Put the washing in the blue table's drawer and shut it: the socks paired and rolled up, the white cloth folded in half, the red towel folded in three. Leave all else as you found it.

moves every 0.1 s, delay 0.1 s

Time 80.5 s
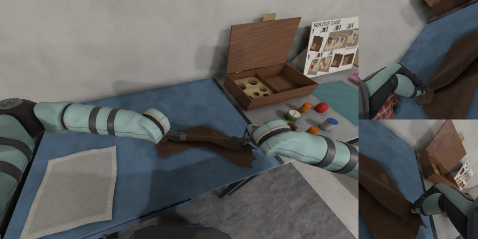C550 R561614313500600500537500593000t512534605i517538604m503543606e621572260 L485614323500600500502500400000t510468605i519460605m502458606e411558296 E502538

R497512483 L497512483
R497509486 L497509486
R498506489t503523491 L498506489
R499503494t502514494i500497498m500498497 L499503493t504486495i498505498m501502498
Rt501497499i501513503m500510500 Lt503502499i500490501m500489500
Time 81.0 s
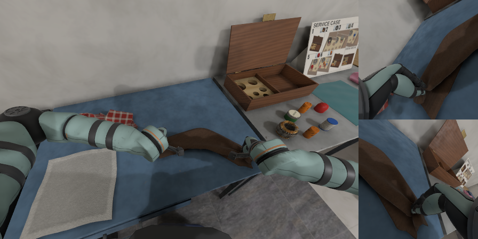C550 R560621305500600500537500593000t512534605i517538604m503543606e621576256 L484621316500600500502500400000t510468605i519460605m502458606e411563295 E502538

Rt502489499i501520502m500515500 Lt502514500i499482501m501481501
Rt502481499i501519501m501513499 Lt503517500i500480500m501483500
Rt501483500i501519499m500512500 Lt501515500i499484499m501489499
Rt500490500i500514498m500506500 Lt500507499i500492499
Ri500511498 Li500498500
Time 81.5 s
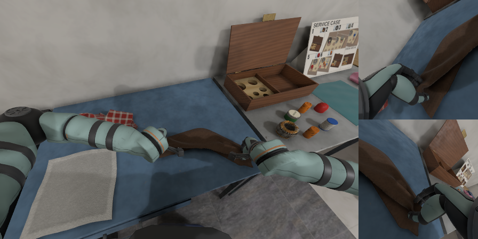C550 R560621305500600500537500593032t513518604i518563605m503561605e621577256 L484621316500600500502500400032t513483605i518439605m503439605e411563295 E502538

Ri500501500
Ri500496501
Ri500494501
hold
hold
